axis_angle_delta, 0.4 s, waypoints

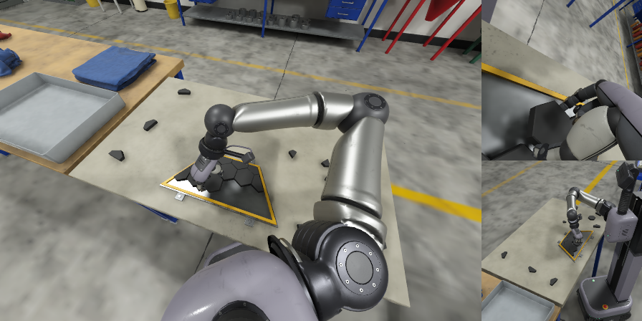R 330 -17 37, 5 -15 -99, -34 93 -16, 34, tips 12 8 104, 12 70 105, 6 38 53, -8 36 47. Base. Head -21 58. Camera 115 -26 471, 50 -19 -85, -36 -93 0

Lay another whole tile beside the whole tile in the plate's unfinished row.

position: 0.4 -0.1 -0.9; gripper: 2.0; thumb: 0.0 0.1 0.0; index: 0.1 -0.1 0.0; middle: 0.0 0.0 0.0; ring: 0.0 0.0 0.0
base: 0.0 0.0 0.0
head: 0.1 -0.1
